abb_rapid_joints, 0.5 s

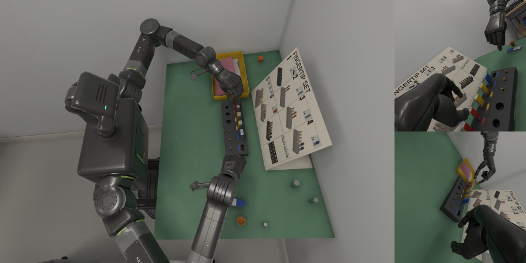R joints 98 59 -79 121 93 -56 -23, 453 -132 103, 31 -1 -95, 16 99 4, 19, tips 15 23 125, 15 71 126, 6 43 74, -10 40 66, -21 39 60. L joints 120 69 -112 116 112 -24 -18, 505 177 129, 28 -34 -90, -56 70 -44, 14, tips 15 -26 124, 15 -68 126, 6 -43 74, -10 -40 66, -21 -39 60. Torso joints 203. Base. Camera 394 -324 846, -9 46 -89, 99 -9 -14
T_ROB_R: MoveAbsJ [97.8,58.6,-79.4,121.3,92.5,-56.5,-22.6], vmax, fine, tool0;
T_ROB_R: g_MoveTo 19.4;
T_ROB_R: Set_thumb [15.0,22.8,124.8];
T_ROB_R: Set_index [15.3,71.2,125.6];
T_ROB_R: Set_middle [6.5,43.2,73.8];
T_ROB_R: Set_ring [-9.9,40.4,65.9];
T_ROB_R: Set_little [-21.0,38.8,59.8];
T_ROB_L: MoveAbsJ [120.1,69.5,-112.1,115.6,112.4,-23.6,-17.9], vmax, fine, tool0;
T_ROB_L: g_MoveTo 14.5;
T_ROB_L: Set_thumb [15.1,-26.1,124.3];
T_ROB_L: Set_index [15.4,-67.9,126.0];
T_ROB_L: Set_middle [6.4,-43.2,74.2];
T_ROB_L: Set_ring [-10.3,-40.4,65.6];
T_ROB_L: Set_little [-21.5,-38.9,59.6];
Set_torso [202.6];
Set_base [0.0,0.0,0.0];

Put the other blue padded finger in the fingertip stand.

T_ROB_R: MoveAbsJ [97.0,60.7,-79.9,106.6,114.2,-66.5,-34.8], vmax, fine, tool0;
T_ROB_R: g_MoveTo 19.5;
T_ROB_R: Set_thumb [15.1,22.8,124.8];
T_ROB_R: Set_index [15.2,71.3,125.5];
T_ROB_R: Set_middle [5.7,44.0,73.2];
T_ROB_R: Set_ring [-9.9,40.5,65.9];
T_ROB_R: Set_little [-20.7,38.7,59.9];
T_ROB_L: MoveAbsJ [120.5,69.6,-112.0,115.7,112.3,-23.8,-17.6], vmax, fine, tool0;
T_ROB_L: g_MoveTo 14.6;
T_ROB_L: Set_thumb [15.0,-25.9,124.3];
T_ROB_L: Set_index [14.9,-67.0,125.9];
T_ROB_L: Set_middle [6.3,-43.3,73.9];
T_ROB_L: Set_ring [-10.4,-40.3,65.1];
T_ROB_L: Set_little [-21.2,-39.0,59.7];
Set_torso [201.1];
Set_base [0.1,-0.1,0.0];
